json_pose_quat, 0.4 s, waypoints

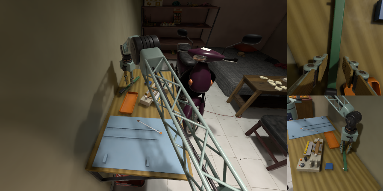R 999 443 64, 1 0 -100, -46 -89 0, 42. Camera 63 217 760, 73 6 -68, 9 -100 0
{"arm": {"position": [0.999, 0.443, 0.064], "rotation": [0.002, -0.972, 0.235, -0.002], "gripper": 0.042}}

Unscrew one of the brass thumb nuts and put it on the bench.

{"arm": {"position": [0.954, 0.386, 0.099], "rotation": [0.001, -0.887, 0.462, -0.001], "gripper": 0.027}}
